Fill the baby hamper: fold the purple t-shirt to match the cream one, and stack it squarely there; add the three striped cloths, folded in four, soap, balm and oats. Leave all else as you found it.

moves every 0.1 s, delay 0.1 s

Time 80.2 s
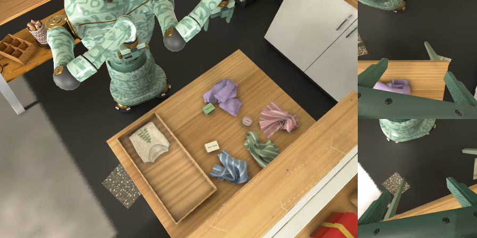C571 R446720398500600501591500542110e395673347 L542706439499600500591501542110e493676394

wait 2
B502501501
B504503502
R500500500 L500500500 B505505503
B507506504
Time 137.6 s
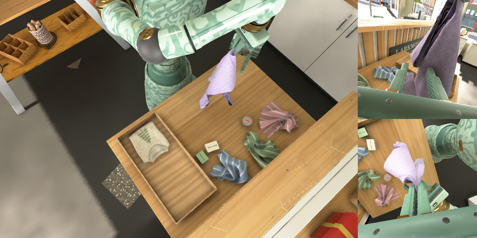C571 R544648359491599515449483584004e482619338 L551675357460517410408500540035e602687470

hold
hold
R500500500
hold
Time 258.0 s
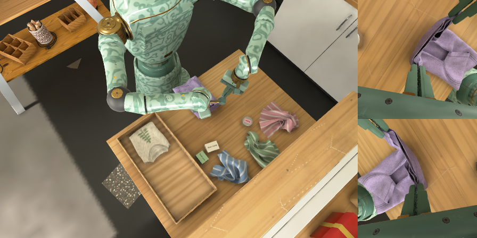C571 R526734341518596522530515406003e444678328 L550732359474596486415484550003e588676435

R508499493 L508499493 B489497500
R507499494 L507499494 B490498500
R506499495 L506499495 B491498500
R505500497 L505500496 B493499500
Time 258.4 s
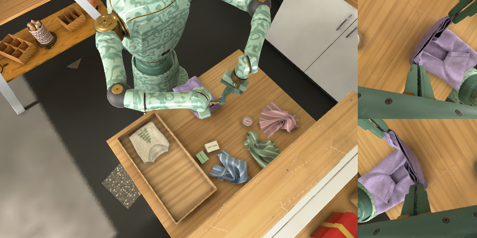C571 R526734341519596521530515406003e443678332 L549732359474596486415484550003e583676437

R503500497 L503499497 B495499500
R503500498 L503500498 B497499500
hold
hold
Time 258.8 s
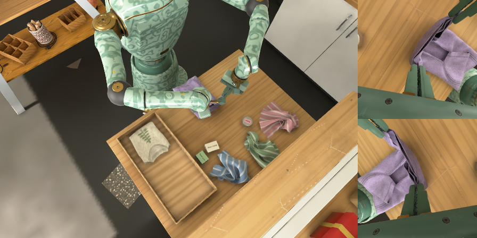C571 R526734341519596521530515406003e443678334 L549732359474596486415484550003e580676437

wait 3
R500500500 L500500500
R500501500e501498502 Le498499500
Re501496504 Le496496500
Re501494506 L499500501e494493501
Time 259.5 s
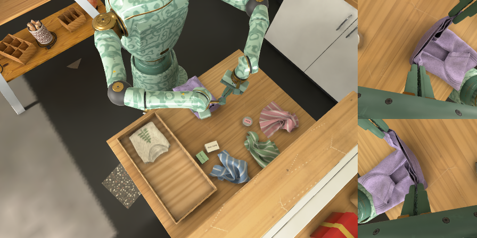C571 R526735341519596521530515406003e444678334 L549733358474596486415484550003e580676437

Re501493507 Le493493501
Re502491508 Le491492501
Re502491509 Le490492501
Re502490510 L500499501e490491501
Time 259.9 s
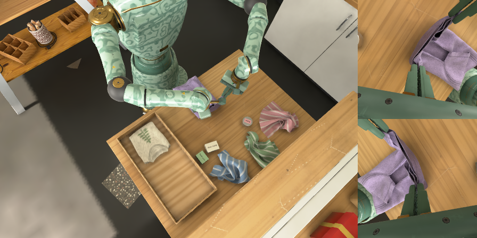C571 R526735341518596521530515406003e444675337 L549733359474595486415484550003e577673438

Re502491509 Le490491501
R500499500e503491509 Le491491500
Re502492508 L500500500e492493500
Re502493506 L500498500e493494500
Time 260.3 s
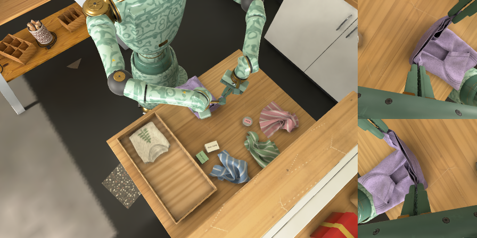C571 R526735341518596521530515406003e445671341 L549733359474595486415484550003e572669438

R500499501e501495505 Le495495500
R500498501e501497503 L500498501
hold
hold
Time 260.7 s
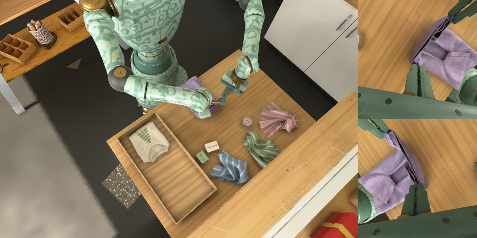C571 R526735341519596521530515406003e446668344 L549733359474595486415484550003e570667438

L500499500
hold
hold
hold
R493494507497500498500 L493495508497500497500
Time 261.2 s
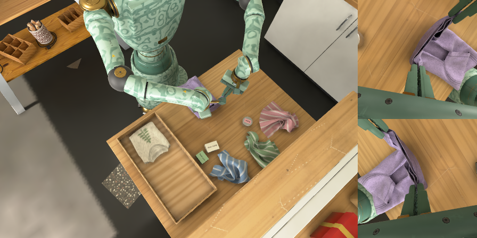C571 R526735341519596521530515406003e446668344 L549733359474595486415484550003e570667438

R487490514494500496500 L486490516494501495500
R482488521493500494500 L480487523493501495500
R480490524494500494500 L477490526494500496500
R479497524495500495500 L477498526494500496500
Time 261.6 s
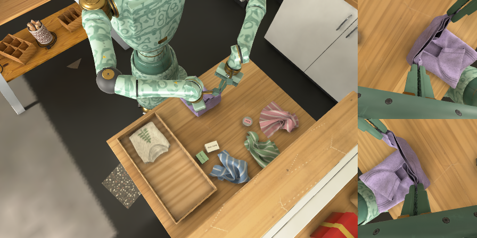C571 R521731347525596513531505405003e437666340 L543729366480596478414494552003e576664445

R479505524495499496500 L478506526495501496500
R480511525494499496500 L478511527495501496500
R480514525494500496500 L478515526495500496500
R480516525495500496500 L479517525495500496500
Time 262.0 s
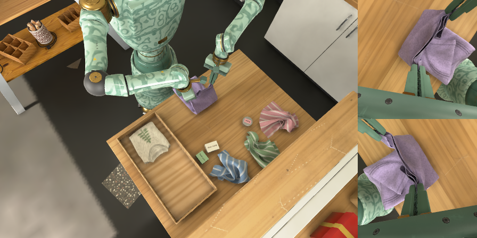C571 R511734359532595504531493405003e424668338 L533733378487594469415505552003e581665453

R481517523496500496500 L479518525495500496500
R482518522496500497500 L481518524495500496500
R483518521495500497500 L482519522495500497500
R483518521496500497500 L483519521497500498500
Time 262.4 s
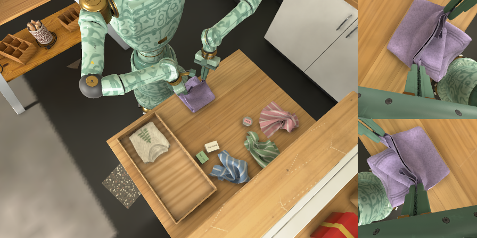C571 R504741367537593498531486406003e420672338 L526740387492592463415513551003e582668455

R484517520498500498500 L483518520498500498500
R486515517498500499500 L485516518498501498500
R489512513498500499500 L488513514
R493507508 L494508508499500499500
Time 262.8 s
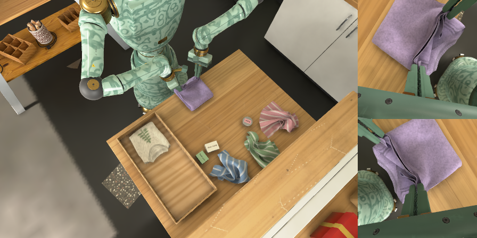C571 R497749375540592494530481406003e417679340 L519748395494591459416517551003e580676456

hold
L500500501
hold
hold
R499502503 L498502502
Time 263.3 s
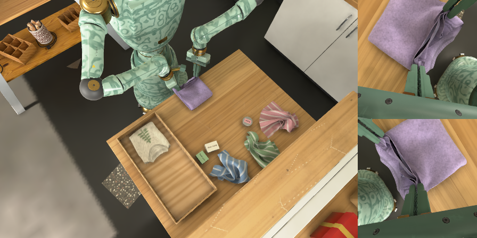C571 R497749376540592494530481407003e417679340 L518749396495591459416518550003e580677455

R497504505 L497504504
R495506506 L495506506
R495507506 L495507507
R496506505 L495506506
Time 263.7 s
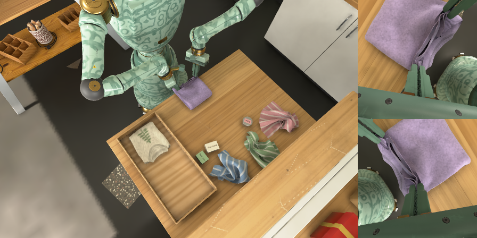C571 R495751378540592494530481407003e417681340 L517751398495591459416518550003e580678455

R496505505499500500500 L496504505
hold
L499501502
hold
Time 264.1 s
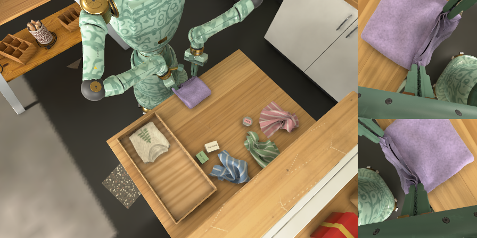C571 R494753379540591493530480407003e416683341 L516752399495591459416518550003e579680456

hold
hold
R500499500501500500510 L500499500501500501510
R500499500501500500517 L500499500501500501517
R500498500501500501500 L500498500501500501500
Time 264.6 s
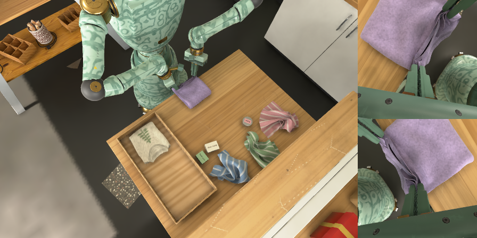C571 R494753379540592494530481407018e416682341 L516753399494591460415517550016e579680456

R500496500502500501505 L500497499501500501505
R499490500504500503500 L502491499504500503500
R497483499507500505505 L503484500507500505505
R496478498508500507500 L505479501508499506500
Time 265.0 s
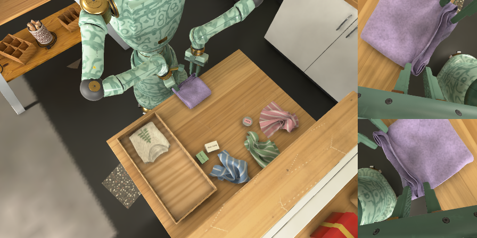C571 R494751379538593497530485406025e416681340 L516751399492592462415514551025e580679456

R496477497507499506500e498479495 L505478502507501506500
R497481498502493501500 L504482502502507502500
R497487498497487497500 L504487502496513498500e505484506
R497490498495485494500 L503489501493516496500
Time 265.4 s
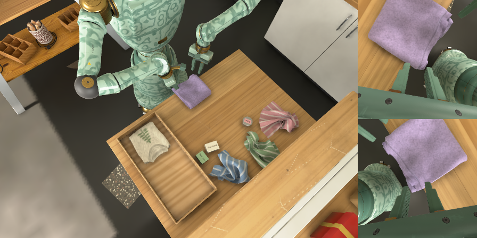C571 R493742378532595506535495406030e415673339 L518742400485594471417504555030e583672459

R497490498494484494504 L502490502493516495504
R497490498494484494500 L502491502492516495500
R497491499494484493500 L502491502492516496504
R497491499494484493500 L503491502493516496500
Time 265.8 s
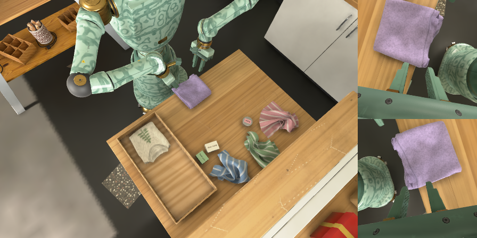C571 R492738377539592507557482420034e408669338 L520738400483591463435518574035e585666463

R497491499494484494500 L502492502493516496500
R497492498494484494500 L503492501492516496500
R497493499494484494503 L502492502492516496500
R497493499494484493500 L502492502492516495500
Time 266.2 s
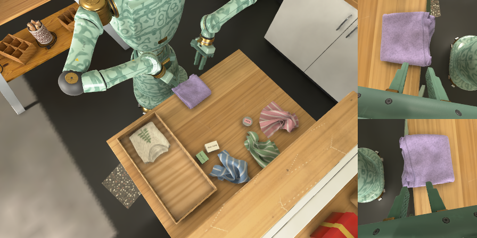C571 R490735376545589508570471435034e403667339 L521735401480589458453529583035e587664466

R497493499494484493504 L502493502493516495503
R497493499494484494500 L501493502493516496500
R497493499494484494500e489491502 L501494502492516496500
R496494500494484494500 L502494502492516496500
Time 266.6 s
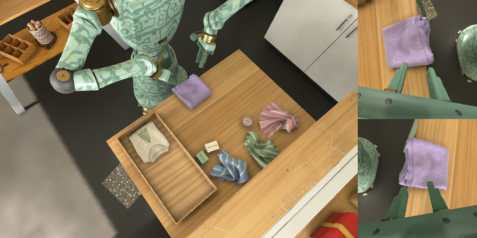C571 R489731375551585513581457460038e396664340 L522731402474585453479542588038e588660472

R497494500494484494500 L502494502492516496500e501488508
R497495500494484493500 L501494502493516496500e501488507
R497495500494484493504 L501495502493516495504e501490506
R497495500494484494500 L501496502492516495500
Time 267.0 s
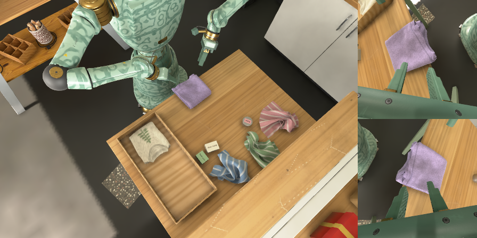C571 R488729375555581517583448481038e393662341 L522729402469581451500552585038e589656475

R497495500494484494500 L501495502492516496500
R497496500494484494500 L501495502493516496500e500493506
R498496500494484494500 L500496501493516495500e501497506
R498497500494484494500 L500497501492516495500e501499506
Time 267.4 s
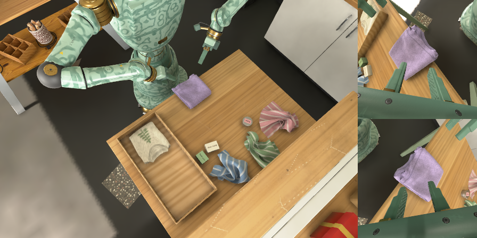C571 R487728375558578524579439506042e389660342 L523728403463578450524560576042e589653478

R498497501494484493503 L501497502492516496503e501497507
R498497501494484493500 L500497502493516496500e500497504
R498497501495485494500 L499497501493515496500e501498504
R499498500497491497500 L500499501496510497500
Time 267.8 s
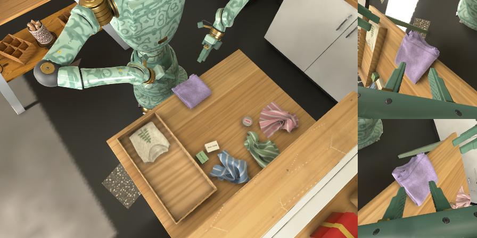C571 R486726375559575531569434529045e388659343 L523726404456575451545566561045e589652480

R500499500499497499500
hold
hold
hold
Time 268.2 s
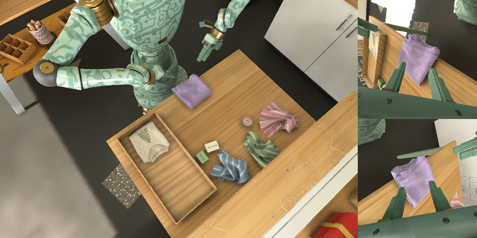C571 R486726375558574534564433537045e387659343 L523726404454575452551567554045e589652480

hold
R500502501e499505500 L499502500e502510503
R500509501e496521500 L499509500e504528507
R500517500e494537500 L500517500e506543510
R500524499e494544500 L500524500500500501500e506550509
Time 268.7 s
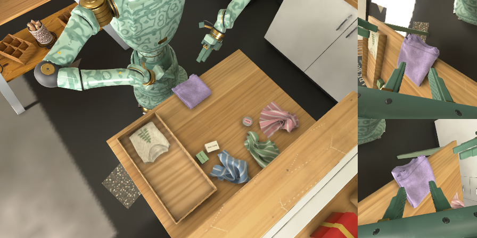C571 R486728375558574534564433537045e387662343 L523728404454575452551567554045e590657482

R500528500500499500500e495544500 L500527500e505551507
R499525500e497539500 L500525500500500500500e504546505
R499520500500500500500e497534499 L500520500e504540504
R500519501e497534499 L500520500e503540504
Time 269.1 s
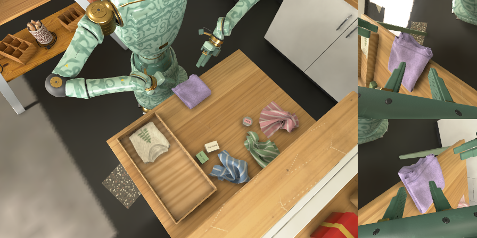C571 R486739375558574535564433537045e385680343 L523739404453574453551567554045e592678484

R500518501e497534500 L499518500e503541504
R500512500e496530500 L499511501499500500500e502536504
R499503501499500499500e497519502 L500503501499500499500e500523505
hold
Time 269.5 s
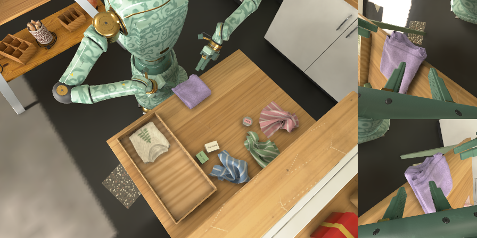C571 R486746375558574534564433537045e383696343 L523746404453574452551567554045e594696487

hold
hold
hold
R500501500500500500505 L499501500500500500505
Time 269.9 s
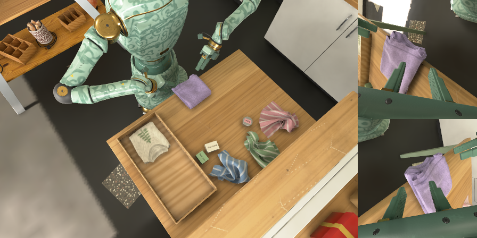C571 R486746375558574534564433537045e383696343 L523746404454574452551567554045e593696487

R500503501 L498502500
R501505501 L498504499
R502505501 L498505499
R501505502 L498505499
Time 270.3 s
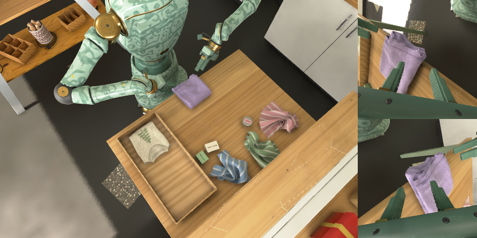C571 R486747375558574534564433537050e383697343 L522747403454574452551567554050e593698486

R501505502 L498505499
R501505501500500501505 L498506499500500500505
R501505501 L498506499
R501505501 L497505499
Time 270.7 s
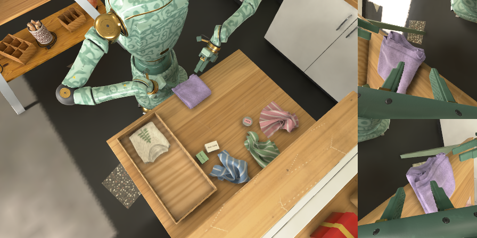C571 R486750376558574534564433537053e384698343 L522749403454574452551567554053e593699485

R502505501 L497504499
R502505501 L498504499
R501505501 L498505499
R501505502 L498505499
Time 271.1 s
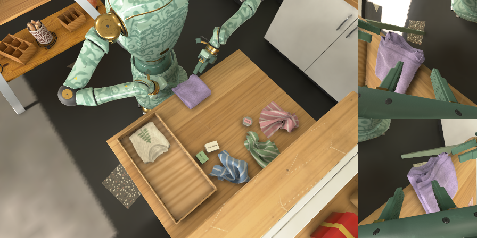C571 R487752376558575534564433537055e385699343 L521752402454574452551567554055e593700484

R501504502 L498505499
R501504501500500500505 L498505499500500500505
R501505501 L497504499
R502504502 L497504498
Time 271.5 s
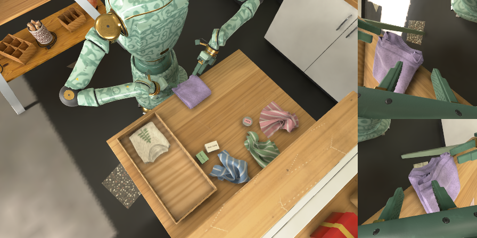C571 R488754377557575534564433537060e386701343 L520754401454574452551567554060e592702483

R503504502 L497504498
R503504502 L497504498
R502504502 L497503498
R502503502 L496503498
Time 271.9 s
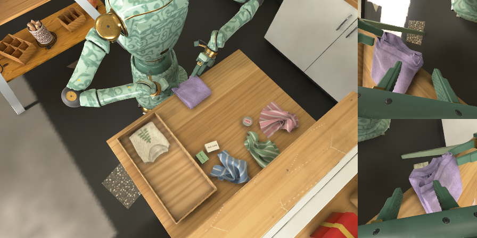C571 R489756377557575534565433537060e388702342 L519756401453574452551567554060e592704481

R503501502 L496502498
R504500503 L496501497
R505499503 L495500496
R505499503 L495500496
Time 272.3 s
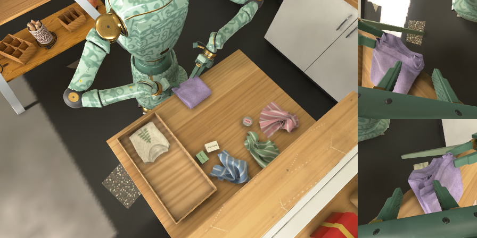C571 R490757378557575534564433537060e389704342 L517757399454574452551567554060e591705479

R504499504 L495500497
R504500504 L496500497
R504500504 L496499497
R504500503 L496499497
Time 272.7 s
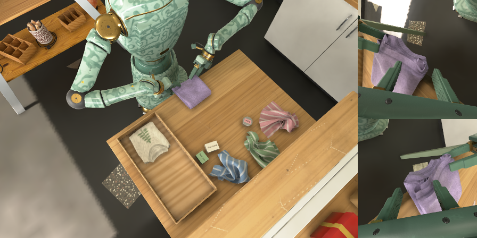C571 R492757380558575534564433537060e392705341 L515757398453574452551567554060e590706477

hold
hold
hold
R500499501500500500490 L500500500499500500490
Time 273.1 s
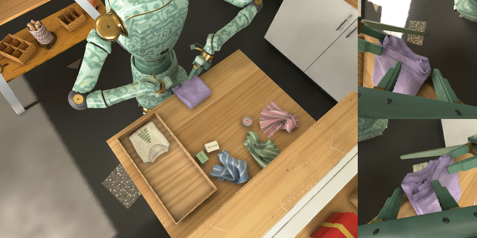C571 R493757380557575534564433537060e393706341 L514757397454574452551567554060e590707475

R501498501500501499480 L499501500499500500480
R501499501 L499501500
R500500501500500500500 L499501500
R500500501
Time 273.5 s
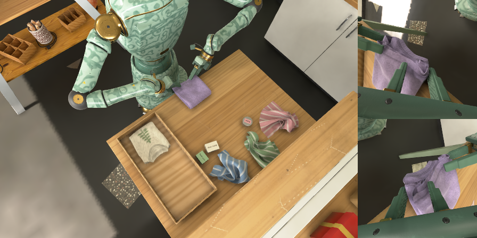C571 R494757381558574533564433537040e393706341 L514757397454574451551567553040e590707475

hold
L499499500
R500499500500500500490 L499499500500500500490
hold
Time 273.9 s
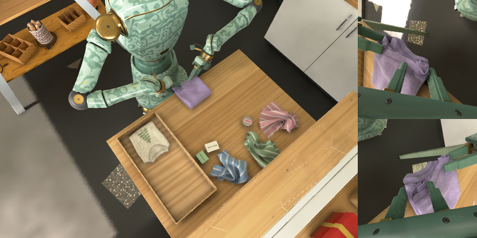C571 R494757381558574534564433537040e393706341 L514758397454574451551567553036e590707475

hold
hold
R500500501500500500490 L500500500500500500490
hold
hold
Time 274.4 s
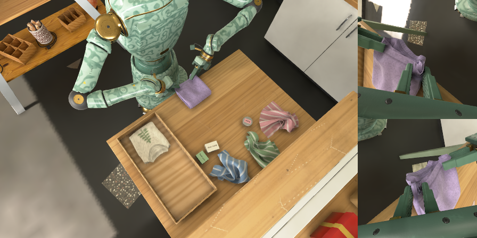C571 R494757381558574534564433537020e393706341 L514758396453574451551567553020e590707475

hold
R499500500500500500490 L500499501500500499490
R499500500500500500490 L500499501500500499490
R500500500500500500495 L500501500500500500494
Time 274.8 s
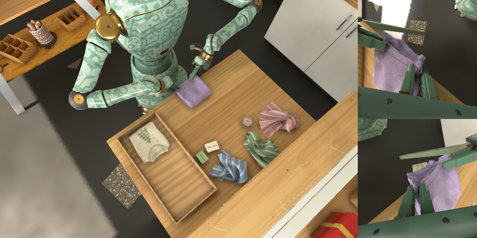C571 R494757381558574534564433537010e393706341 L514757396454574451552567553012e590707475

R500499500500500500495 L500501500500500500494
L501502501501500500500
hold
hold
